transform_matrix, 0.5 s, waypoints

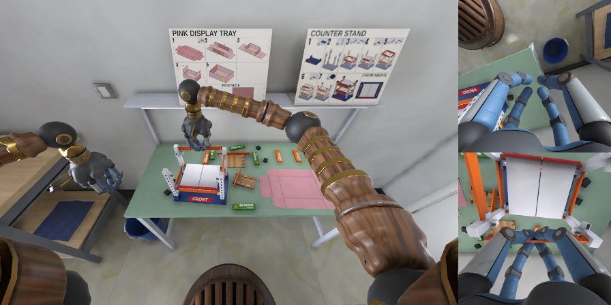R 665 142 238, 0 -1 -100, 69 73 -1, 8, tips 0 -14 178, 13 -1 177, -1 13 178, -13 1 178. L 474 520 187, 0 0 -100, -42 91 1, 22, tips 0 21 179, 21 0 178, 0 -20 179, -21 0 179. Base. Head 0 46. Camera 117 4 766, 69 0 -72, 0 -100 0
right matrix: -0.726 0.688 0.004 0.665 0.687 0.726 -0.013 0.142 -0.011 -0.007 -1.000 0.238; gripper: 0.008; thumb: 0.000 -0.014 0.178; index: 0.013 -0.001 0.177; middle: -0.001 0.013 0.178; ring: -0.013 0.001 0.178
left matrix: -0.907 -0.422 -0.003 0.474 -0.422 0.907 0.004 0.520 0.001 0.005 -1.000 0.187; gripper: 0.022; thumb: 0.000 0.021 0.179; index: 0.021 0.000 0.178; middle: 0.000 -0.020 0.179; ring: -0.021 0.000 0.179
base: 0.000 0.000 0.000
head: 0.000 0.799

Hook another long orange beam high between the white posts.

right matrix: -0.656 0.754 0.001 0.653 0.754 0.656 -0.015 0.143 -0.012 -0.009 -1.000 0.234; gripper: 0.000; thumb: -0.001 -0.003 0.172; index: 0.001 0.009 0.170; middle: 0.005 -0.003 0.168; ring: 0.002 -0.009 0.169
left thumb: 0.000 0.021 0.178; middle: 0.000 -0.021 0.179
